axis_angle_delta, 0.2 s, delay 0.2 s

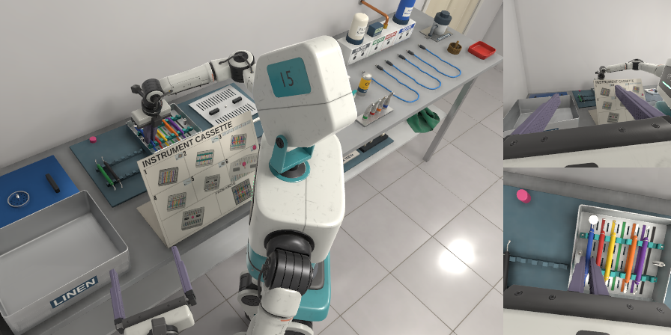R 538 -418 898, 12 -12 -98, -70 -71 0, 10. L 362 262 1197, 42 -90 -7, -88 -43 22, 128. Base. Camera 180 764 2093, -2 -68 -73, -99 -9 11

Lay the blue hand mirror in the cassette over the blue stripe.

right position: 0.0 0.0 -0.3; rotation: 0.78 -0.63 -0.02 0.4; gripper: 2.5
left position: 0.0 0.0 0.0
